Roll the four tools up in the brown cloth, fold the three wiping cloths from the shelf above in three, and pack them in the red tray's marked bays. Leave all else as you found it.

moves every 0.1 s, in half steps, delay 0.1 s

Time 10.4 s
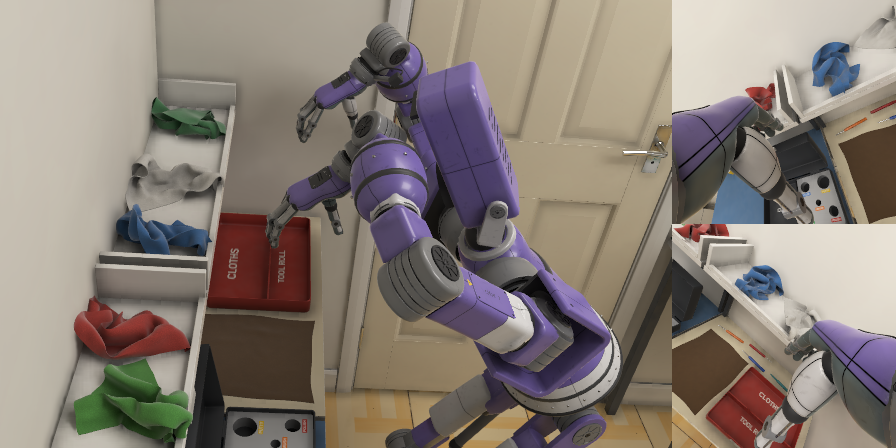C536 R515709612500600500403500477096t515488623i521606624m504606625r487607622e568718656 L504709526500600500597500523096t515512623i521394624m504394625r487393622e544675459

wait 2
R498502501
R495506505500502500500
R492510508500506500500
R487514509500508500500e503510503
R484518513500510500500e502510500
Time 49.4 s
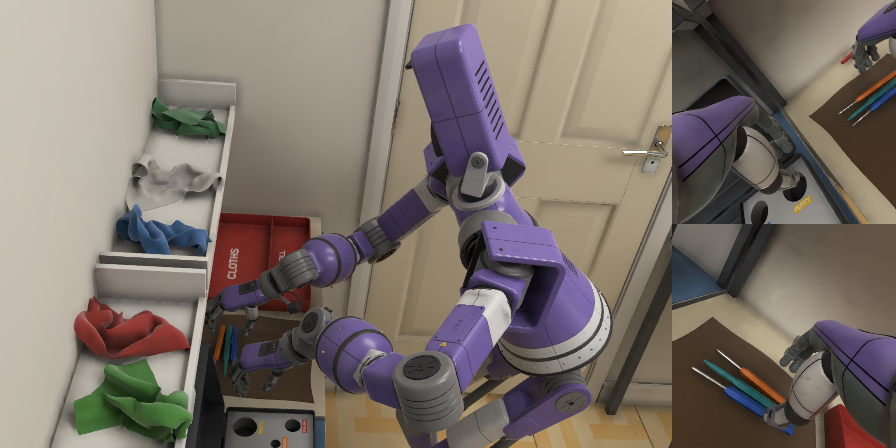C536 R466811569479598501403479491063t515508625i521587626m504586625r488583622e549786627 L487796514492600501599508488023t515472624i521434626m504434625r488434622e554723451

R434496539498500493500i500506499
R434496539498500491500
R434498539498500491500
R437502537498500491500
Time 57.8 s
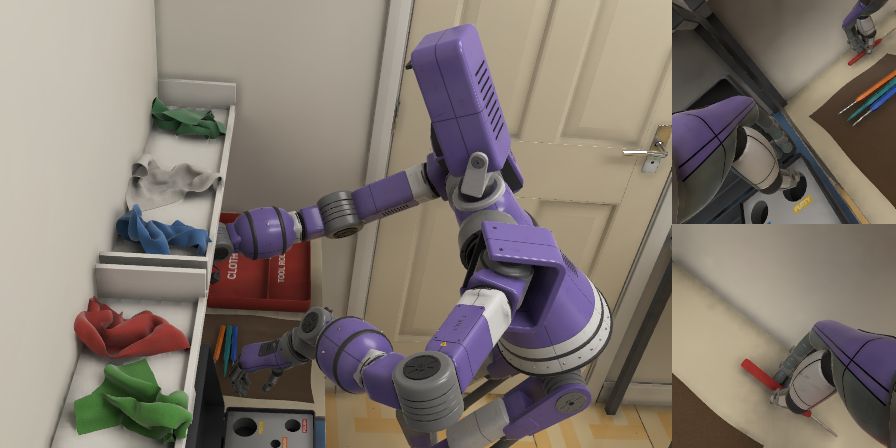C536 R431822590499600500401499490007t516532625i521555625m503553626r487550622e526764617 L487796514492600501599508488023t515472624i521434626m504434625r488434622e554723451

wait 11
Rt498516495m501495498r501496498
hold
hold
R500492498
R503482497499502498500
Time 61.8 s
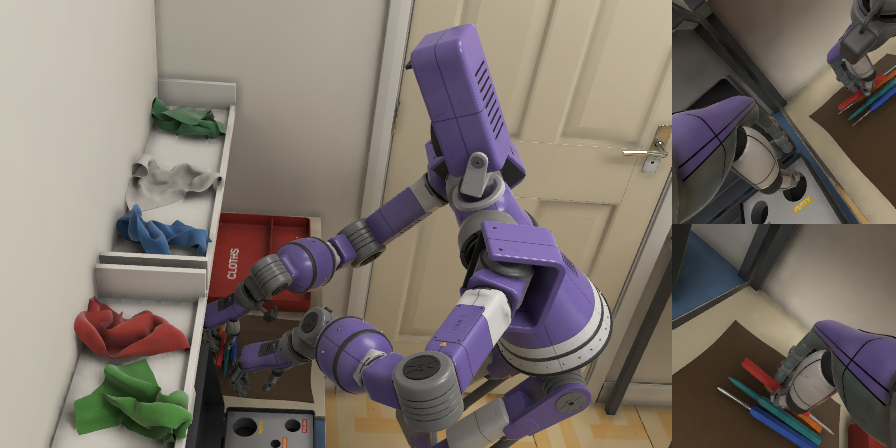C536 R464815558500600504401500490007t515532625i521555625m504554626r488549621e539780613 L487796514492600501599508488023t515472624i521434626m504434625r488434622e554723451

R500518500502500500500
R500516502
R500510500
hold
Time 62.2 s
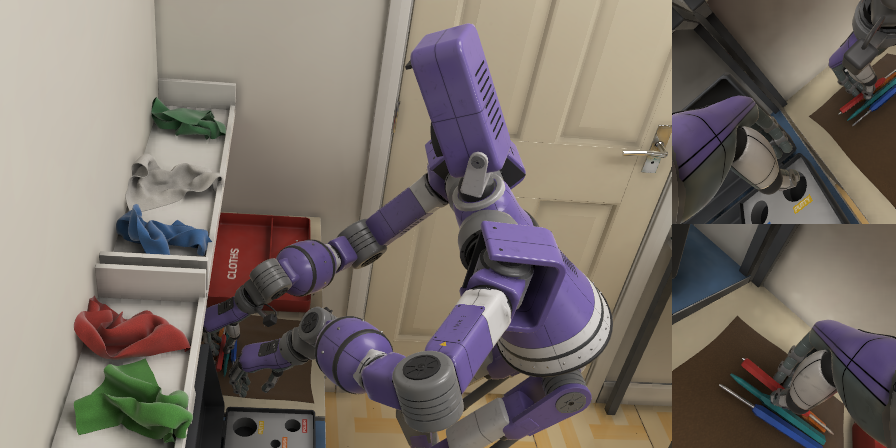C536 R464818558500600505401500490007t515532625i521555625m504554626r488549621e540780613 L487796514492600501599508488023t515472624i521434626m504434625r488434622e554723451

hold
hold
Rt500508498i500496499m500497499
Rt501500500i500499500m500499500
Rt500499500i500501500m500501500r500501500
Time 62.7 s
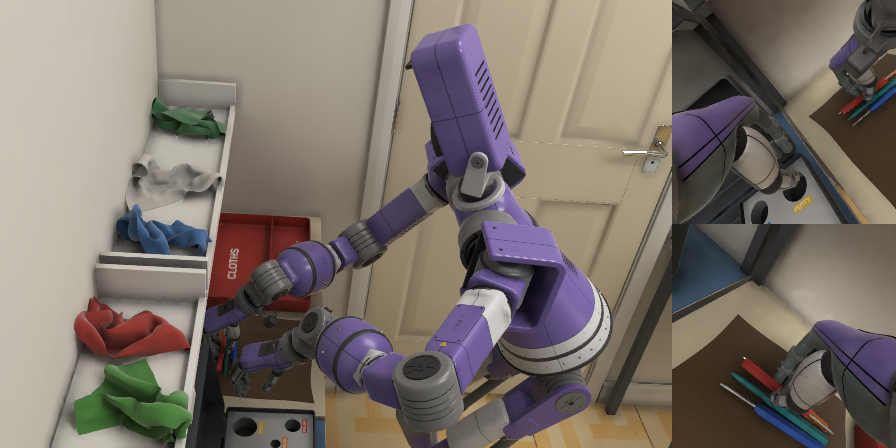C536 R464819558500600505401500490008t515532625i521555625m504554627r488549621e540781613 L487796514492600501599508488023t515472624i521434626m504434625r488434622e554723451

Rt500498500i500502500m500502500r500502500
Rt499498500i500503500m500503500r500503500
Rt499498500i500503500m500503500r500504500
Rt500494500i500508500m500512499r500514501
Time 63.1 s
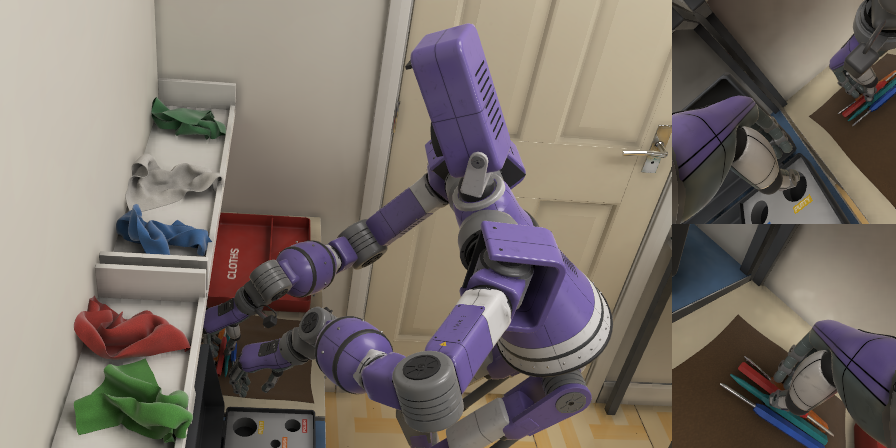C536 R464819558500600505401500490012t515530625i521557626m504556627r488551621e540781613 L487796514492600501599508488023t515472624i521434626m504434625r488434622e554723451

Rt500496500i500508500r500512500
Rt500499500m500508499
Rt500501499i500503500r500506500
hold
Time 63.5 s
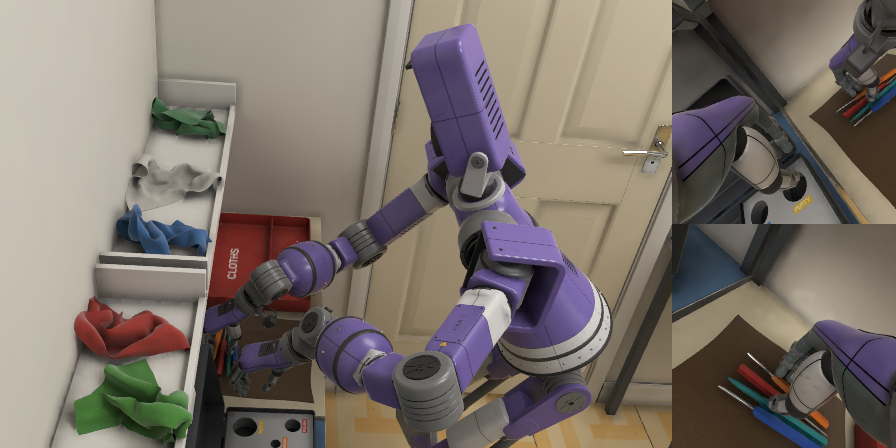C536 R464819558500600505401500490026t515525625i521566626m504567626r488563621e540781613 L487796514492600501599508488023t515472624i521434626m504434625r488434622e554723451

hold
hold
hold
hold
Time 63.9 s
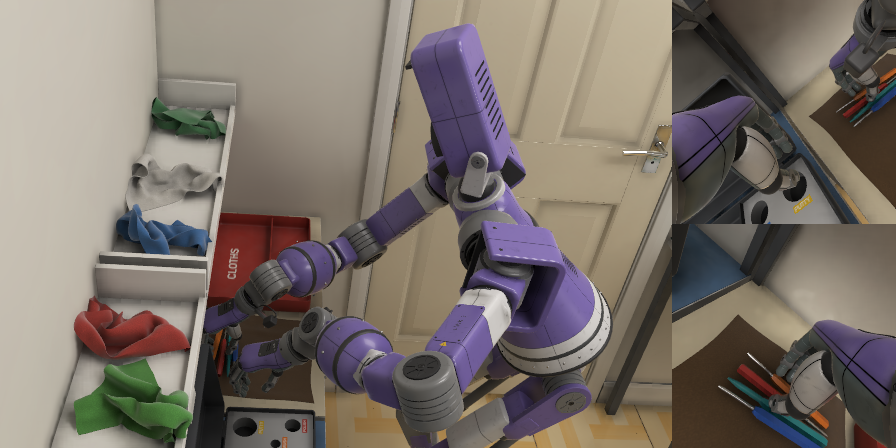C536 R464819558500600505401500490025t515526624i521567626m504567626r488567621e540781613 L487796514492600501599508488023t515472624i521434626m504434625r488434622e554723451

hold
R500494502t500498501i500502500m500502500r500503500 L496504509t500503500i500497500m500497500r500497500
R499484504 L491508518500498500500
R496474507498502501500t500499500i500502500r500502500 L486514530
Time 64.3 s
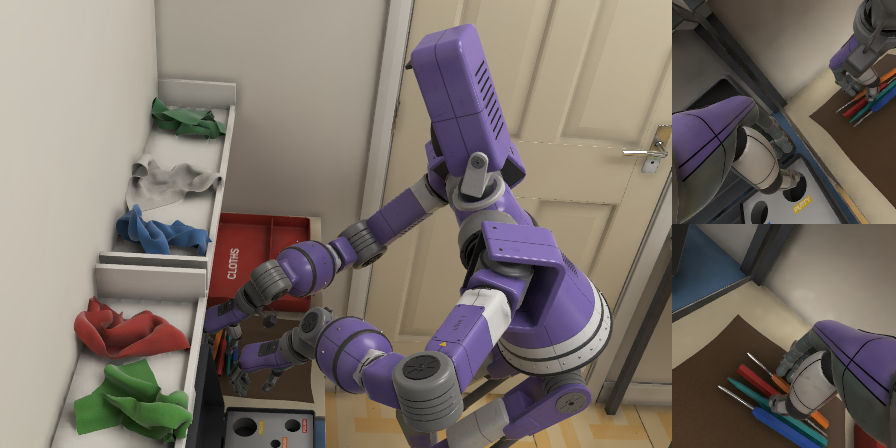C536 R464818558500600505401500490026t515526624i521567626m504567626r488567621e540780613 L486796515492600501599508488024t515473624i521434626m504433625r488433622e553723451

R495472511 L484518537500496498500
R493476521498502500500 L478520544499494498500
R490482532498504500500 L471522548499494498500
R485492542498504500500 L462522544500494498500
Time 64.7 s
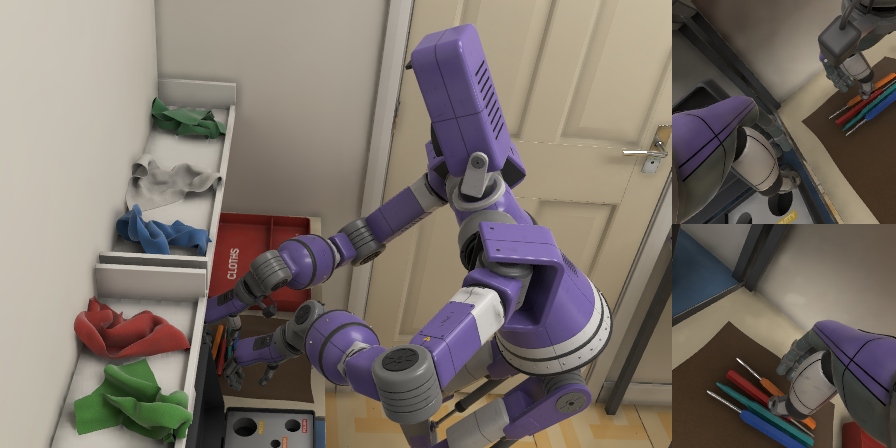C536 R463813561499600504400499491029t515525624i521569626m504569626r488570621e539780615 L483799522493600501599507491029t515475624i521431626m504431625r488431622e545725457

R485500544498504500500 L457524539501494496500e451508547
R485502542498504500500 L455524532499494496500e455506546
R485502542498504500500 L453522531499494498500e456508551
R485502544498504500500 L455524532500492498500
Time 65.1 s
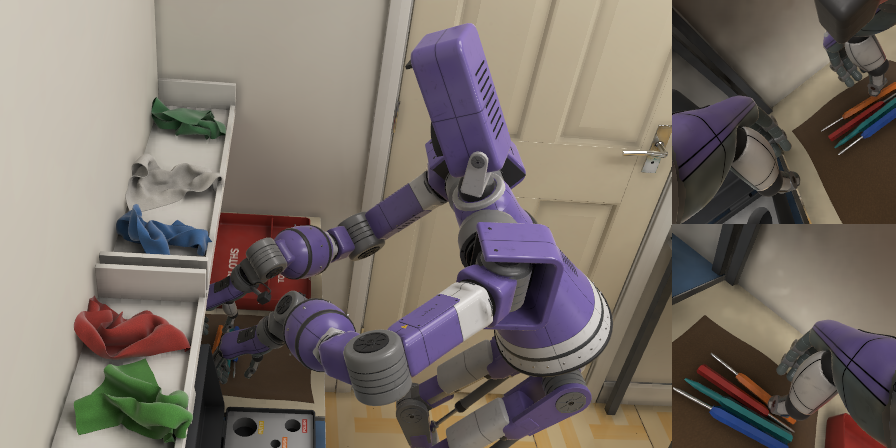C536 R460812569499600502400500494029t515525624i521569626m504569626r488570621e539779620 L475804530496600500600504495029t515475624i521431626m504431625r488431622e535727467

R484502546498504500500 L453522531500492498500
R487504544 L452524527501494496500
R485506542498502500500 L448524524500496498500
R484512537498502500500 L448528518499496498500
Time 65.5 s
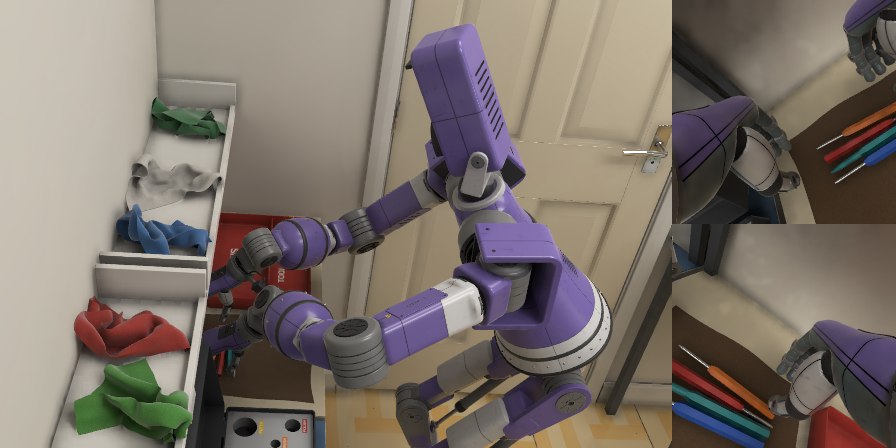C536 R457813578500600501400500496029t515525624i521569626m504569626r488570621e539779625 L465809536498600500600502500029t515475624i521431626m504431625r488431622e527730477

R485520535 L448530516e475516549
R488526524 L463532509500498498500e484516537
R493528513500502500500 L476534504e491520527
R497522503 L489530501e496518516
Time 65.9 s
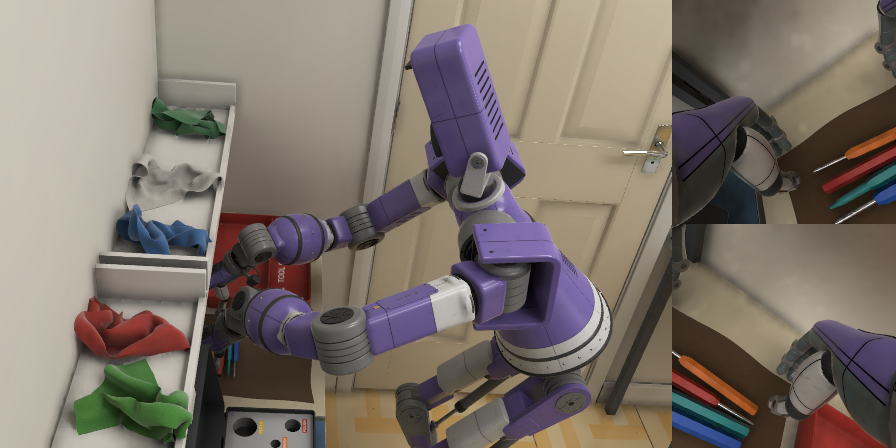C536 R454816585500600500400500497029t515525624i521569626m504569626r488570621e540779628 L455815540501600500600499502029t515475624i521431626m504431625r488431622e523734486

R500518502 L498526500
R500510502
L500504500
hold
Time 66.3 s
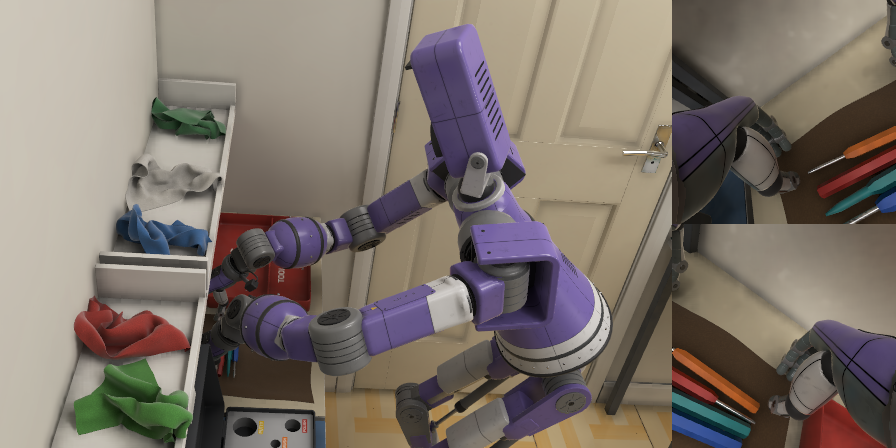C536 R454820586500600500400500498029t515525624i521569626m504569626r488570621e541780628 L454820540500600500600500502029t515475624i521431626m504431625r488431622e522737489

hold
R500502500 L500502500
R498508500 L498508500
R496514499 L498514501
R496516499 L498516501
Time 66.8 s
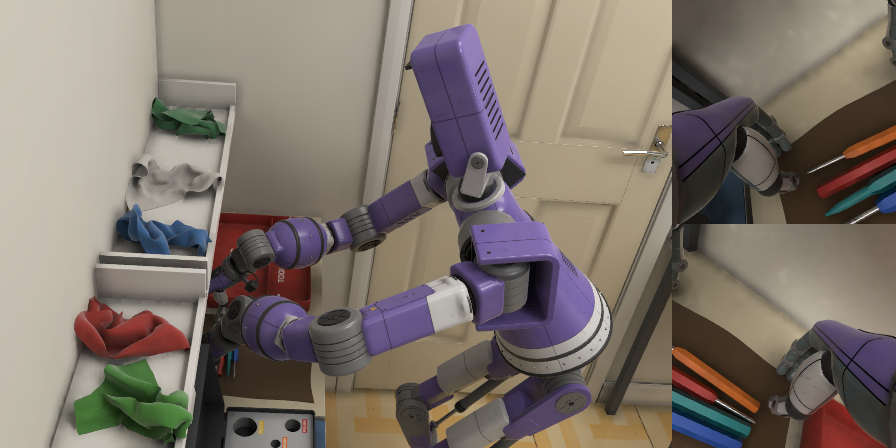C536 R453821586500600500400500498029t515525624i521569626m504569626r488570621e541780628 L454821540500600500600500502029t515475624i521431626m504431625r488431622e522737489

R498512500500500502500 L498514500500500502500
R500510500 L499510498
hold
R500508500 Li500498500
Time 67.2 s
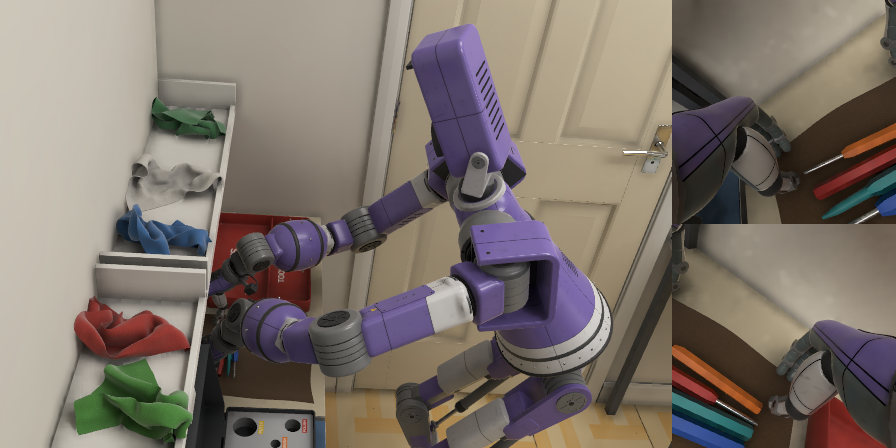C536 R453822586499600500400499498028t515525624i521568625m504568625r488570621e541780627 L454822540499600500600501502028t515475624i521432625m504432625r488431622e522739490

Ri500501500m501501500 L500508498m499499500
hold
L500506498
Rm500501500 Li501498501m500499501
R500506500
Ri500502500
Li500497501
Rt501500501
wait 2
Rt501499500i500500501
Rt500506499i500496500m500496500r500495500 Lt500495500i500505500m500505500r500505500
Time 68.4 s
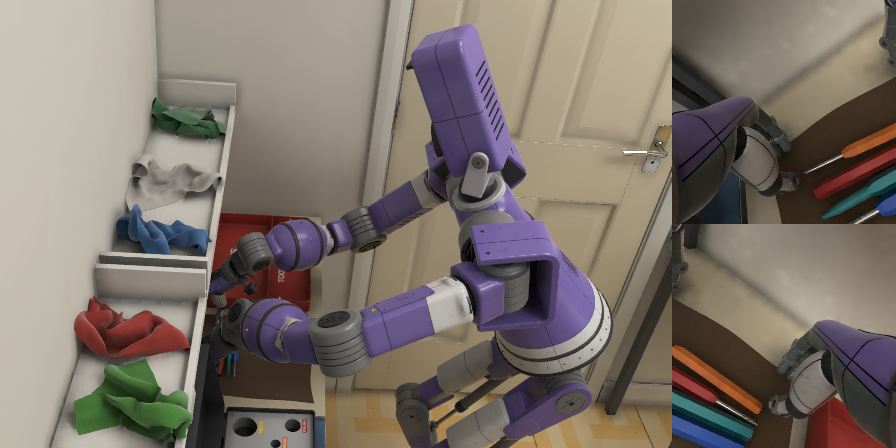C536 R453822586499600500400499498030t515525625i521570625m504569625r488570621e541780627 L454822540499600500600501502028t515475624i521432626m504432625r488431622e522739490

R502508500i500495500 L502508499
R504508499t500506500i500494500m500496500 L504508499i500506500m500505500r500505500
R506508501t500504500i500495500m500496500r500495500 L506508500t500496500i500506500m500505500r500505500
R506508501t500504500i500495500m500496500 L507506498t500496500i500506500m500505500r500505500
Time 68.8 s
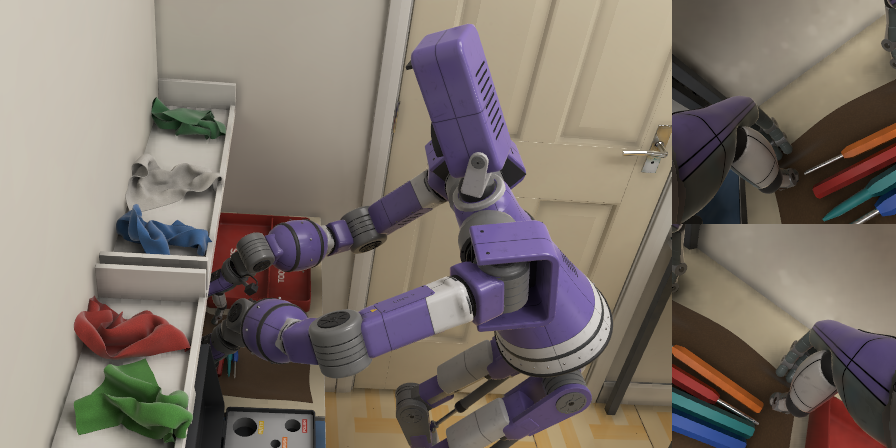C536 R453822585499600500400499498021t514530624i521565626m504565625r488565621e541781627 L454822540499600500600501502019t515471624i521437626m504437625r488436622e522739489

R506508501t500504500i500494500m500496500r500495500 L507508498t500496500i500507500m500505500r500505500
R506508501t500504500i500494500m500496500r500495500 L507508498t500496500i500507499m500505500r500505500
R506508501t500505500i500494500m500496500r500495500 L506508500t500496500i500507499m500505500r500505500
R506508501t500505500i500494500m500496500r500495500 L506508500t500496500i500506500m500505500r500505500
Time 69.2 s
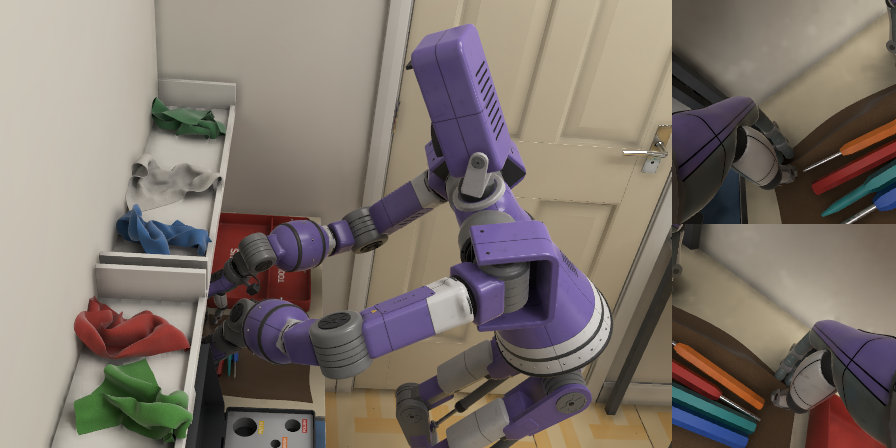C536 R454822585499600500400499498011t515533625i521559626m504560625r487559622e542781628 L455822540499600500600501502008t516466624i521444626m504443625r488442622e523739489

R506508501t501505500i500494500m500495500r500495500 L506508500t500496500i500505500m500505500r500505500
R506508501t501505500i500493499m500495500r500495500 L506508500t500495500i500506499m500505500r500505500
R506508501t500506500i500493499m500495500r500495500 L508508500t500495500i500506498m500505500r500506500
R506508501t500506500i500493498m500495500r500495500 Lt500494500i500503499m500505500r500506500
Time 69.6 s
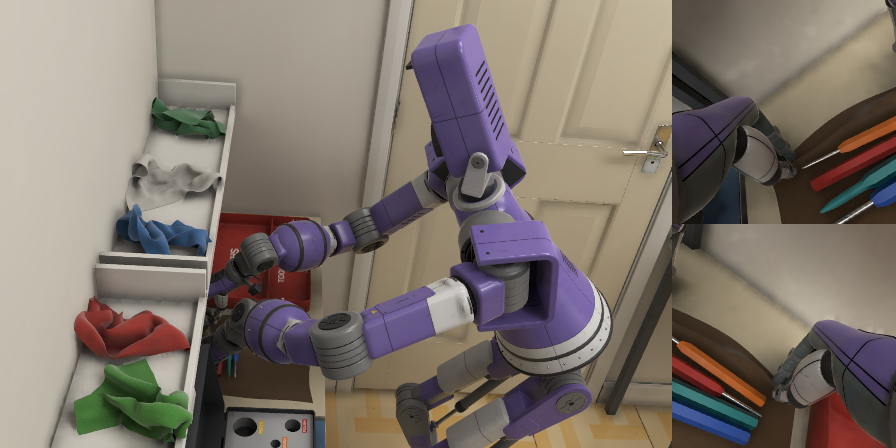C536 R455822585499600499400499498001t515538625i521553626m504555625r487553622e542782628 L455822540499600500600501502000t515463625i521448626m504448626r488448622e523739488

R506508501t500508499m500495500r500495500 L507508498t500494498i499506498m500502499
R506508501t501503499i500497499m500494499 L507508498t501486495i499511496m500504497
Rt501505498i499496499m500498499 Lt501480492i498515494m501506496
R503508503t501512496i499492498m500496498 Lt501479492i498515494
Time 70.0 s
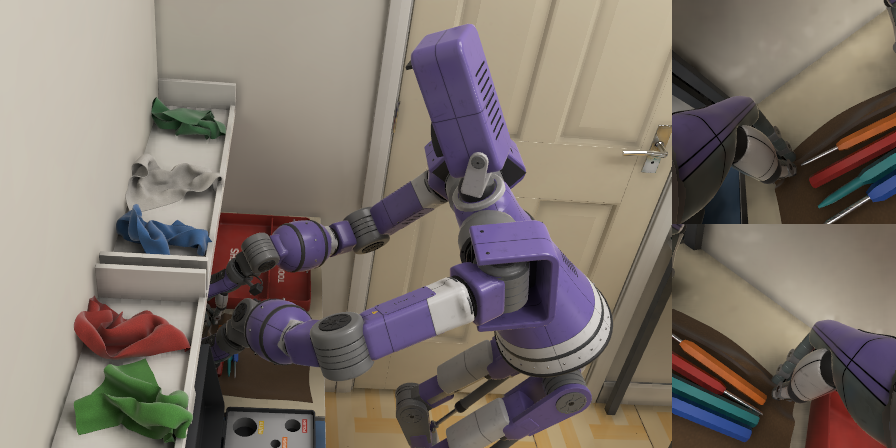C536 R456822585499600500400499498000t514538626i522553626m504552626r487547622e543782628 L456822540499600500600501502000t516462625i522449626m504450625r488453622e523739488

Rt502519493i498489496m500496497
R501508502t503523492i499487495m500494497
hold
hold
